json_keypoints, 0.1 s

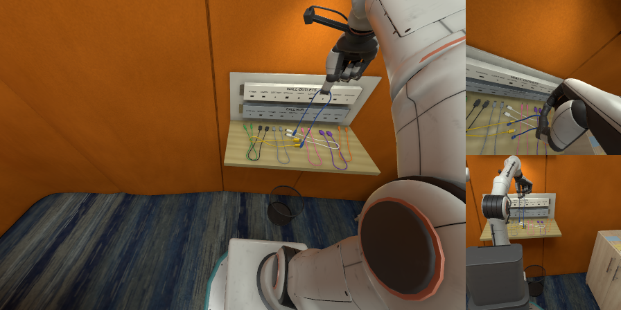R 557 -119 1165, 0 0 -100, 86 -51 0, 0, tips 25 58 155, 27 74 157, 9 64 89, -14 61 79, -31 59 72. Base. Camera 19 161 1418, 67 4 -74, 7 -100 0
{"arm": {"points": [556.7, -118.8, 1285.4, 548.2, -114.3, 1165.4, 565.4, -124.4, 1165.4], "thumb": [25.1, 58.3, 155.4], "index": [27.0, 74.5, 157.0], "middle": [9.1, 63.8, 89.0], "ring": [-14.3, 61.1, 79.4], "little": [-31.1, 59.4, 72.3]}, "base": [0.0, 0.0, 0.000]}

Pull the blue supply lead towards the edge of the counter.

{"arm": {"points": [556.8, -118.8, 1285.5, 548.2, -114.3, 1165.4, 565.6, -124.5, 1165.5], "thumb": [25.6, 68.4, 150.0], "index": [28.5, 65.2, 152.0], "middle": [9.1, 63.9, 88.9], "ring": [-14.5, 61.5, 79.1], "little": [-30.4, 59.0, 72.3]}, "base": [0.0, -0.1, 0.000]}
